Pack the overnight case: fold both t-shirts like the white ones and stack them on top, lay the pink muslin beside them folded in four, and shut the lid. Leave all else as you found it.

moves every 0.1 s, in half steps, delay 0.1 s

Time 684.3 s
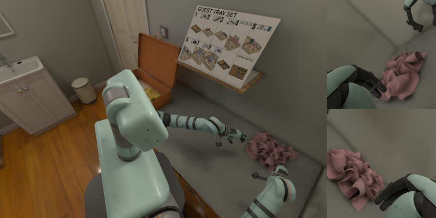C546 R618687318519596518572474564025t513521604i518558605m504558605e542679251 L589685362531595501405531497039t512487605i518435605m503435605e490671394

R499498502497500501500t500499500 L502500501t500499500i500501500m500501500
R508502510496502505500t500500501 L510504502500500504500
R520508520494506508500t500499500 L521512503500500509500t500497500i500502500m500502500
R530516531491512511500t500504499i500497499m500498499 L533520504499502513500t501493499i500503500
R537520539487514514500t500501500i500499500m500499500 L544522505499502517500t500498500i500501500m500502500
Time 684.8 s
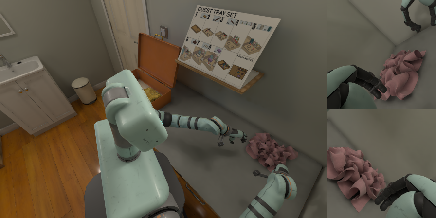C546 R622689321515598514575480563025t513520604i518558605m504558605e546675258 L592687363527596501404527497036t512485605i518436605m503436605e494669393

R542520543486514516500t500505500i500498500m500498500 L548524506498502519500t500494499i500503500m500502499
R541518540486514516500t500500501i500500501m500500501 L545522507499502517500t501486497i500509499m500506499
R530512531490512513500 L533516504501502513500t500499500i500501500m500501500
R520506520492510507500 L522510501500502509500t501491498i500506499m500504499
R508502510t500499500 L509502500t499507502i500497501m500499501
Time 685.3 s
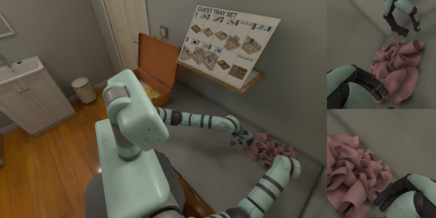C546 R632695331502600501584498554022t513523605i518557606m504557606e555663272 L604694364511599500401511500022t513476603i518442605m503440605e506660388

hold
hold
hold
R497502501 L499502497500504500500
R498508504499500502500 L500508496500512500500
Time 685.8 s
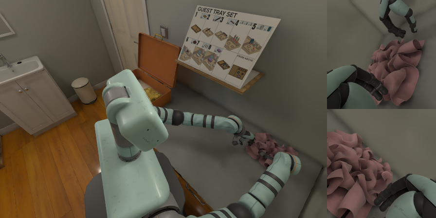C546 R632695332502600500585498553022t512522605i518557606m504557606e556662273 L604694364510599500401510500029t512481605i518440606m503440605e507659387

R500514504 L501514494499518502500
R500516504499500502500 L501518494501522503500
R497518503 L501520494501520503500
R495518502 L502520496499514502500
R496518500 L503520499499510502500
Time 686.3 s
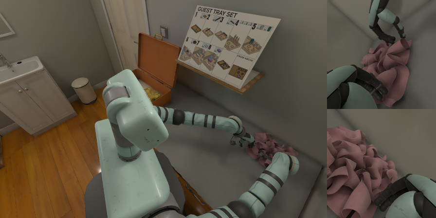C546 R633701333500600500585500553022t512522605i518556606m504557606e556662274 L605700362508600499402508517029t512481605i518440606m503440605e508658387

R497516501 L504520502502506501500
R497512501 L504516502502504501500
R497506501 L502510501499504502500
R496502500 L497504501
hold
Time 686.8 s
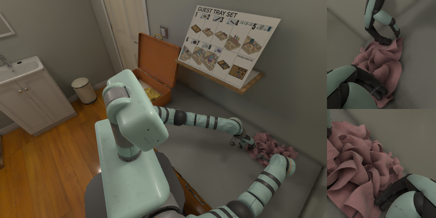C546 R633705333500600500585500553022t512522605i518556606m504557606e555662274 L607704363507600498403507522029t512481605i518440606m503440605e510657385

Lm500499500
hold
Lt501501500
Ri500500499 Lt501502500
R498500499 L498500499
R498502499 L498502499
hold
Rm500500499 Lt501502500
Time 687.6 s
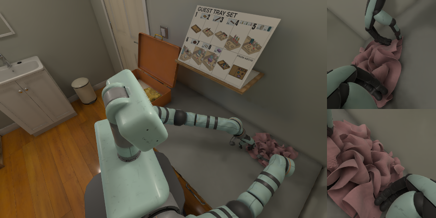C546 R632705333500600500585500553022t512522605i518556605m504557606e555662275 L607704363507600498403507522029t513482604i518440606m504440605e510657385

hold
Ri500501501 Lm500499501
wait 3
Lm500498501
R498502499t501501499
R498504499
hold
R496504498
Rt500499501m500500501
Ri501502501
Ri501502500
hold
Rt499500500i500503500 Lm499497501
Rt500504499i500498500m500498499 Lt500501500i500501500m499500500
Rt501513496i499492498m500495498 L498502499t501491498i500507498m500504499
